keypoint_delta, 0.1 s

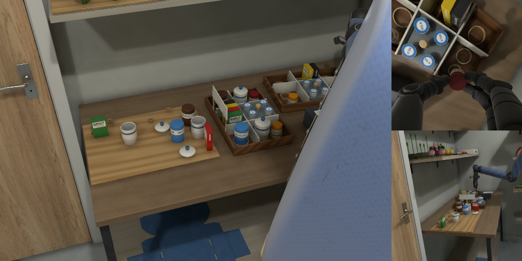R 599 908 1461, 3 100 9, 77 -8 63, 29, tips 0 -26 176, 15 26 178, -15 25 177. Base. Camera 1021, -1 63 78, 100 2 0

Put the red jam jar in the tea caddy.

R502529509507497491485503473t500524491i500480493m500481493 B500500500
